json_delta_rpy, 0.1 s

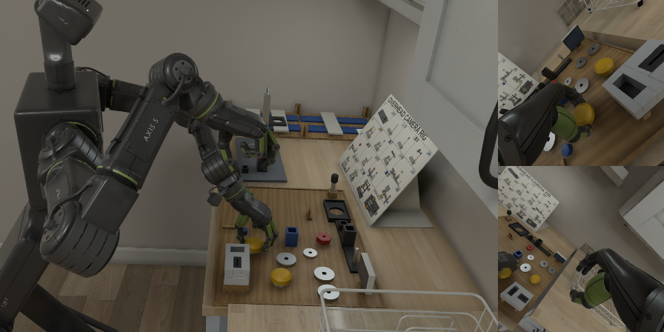R 368 -382 1252, 18 -2 -98, 98 -10 18, 40, tips 15 19 124, 24 74 125, 6 74 125, -10 40 66, -22 39 60. L 454 -190 916, 0 0 -100, -90 45 0, 43, tips 15 -19 124, 24 -76 125, 6 -76 125, -10 -40 63, -21 -39 57. Base. Camera 126 -1154 1667, 27 85 -46, 96 -27 5

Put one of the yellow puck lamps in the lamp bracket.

{"left": {"position": {"x": -0.4, "y": -0.1, "z": 9.0}, "grip": 0.29}}
